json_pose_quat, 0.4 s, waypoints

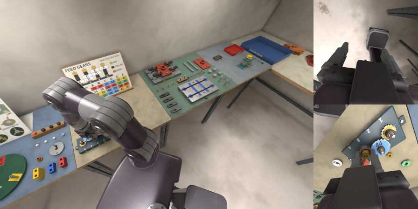R 434 -228 81, 0 0 -100, 95 31 0, 28. L 357 284 237, 0 0 -100, 0 -100 0, 94. Base. Head -72 54. Camera -36 -69 826, 18 -55 -81, -95 -30 0
{"right": {"position": [0.434, -0.228, 0.081], "rotation": [0.001, -0.587, -0.810, -0.002], "gripper": 0.028}, "left": {"position": [0.357, 0.284, 0.237], "rotation": [0.000, 1.000, 0.000, -0.001], "gripper": 0.094}, "base": [0.000, 0.000, 0.000], "head": [-1.263, 0.950]}

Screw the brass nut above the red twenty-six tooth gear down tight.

{"right": {"position": [0.434, -0.228, 0.080], "rotation": [0.002, -0.628, -0.778, -0.001], "gripper": 0.000}, "left": {"position": [0.357, 0.283, 0.237]}}
